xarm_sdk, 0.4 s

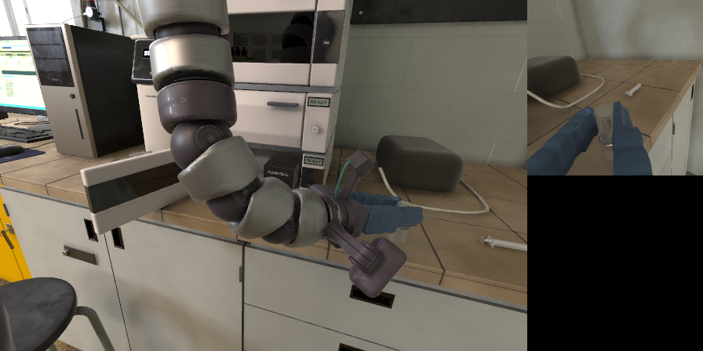R 178 -612 95, -7 -98 -17, -100 7 1, 24. Camera -49 -191 312, 83 -43 -36, -45 -89 4
arm.set_servo_cartesian([178.0, -612.3, 94.9, 177.8, -80.0, -92.0])
arm.set_gripper_position(180)

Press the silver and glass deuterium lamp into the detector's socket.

arm.set_servo_cartesian([258.1, -569.5, 99.8, 178.1, -80.3, -79.8])
arm.set_gripper_position(0)
